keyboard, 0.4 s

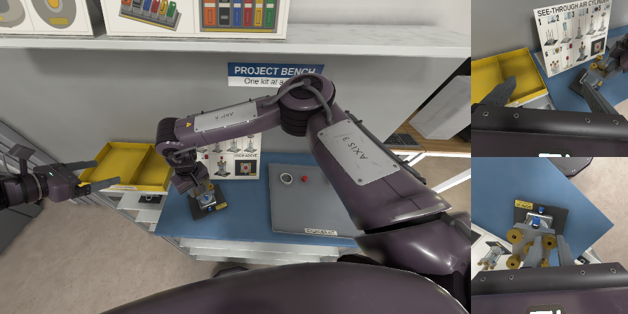R -146 531 283, 0 100 0, -76 0 -65, 23. L -401 395 275, 42 57 70, 86 0 -51, 110. Base. Camera 704, 0 76 65, 100 0 0

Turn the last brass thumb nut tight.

R> e3 z15
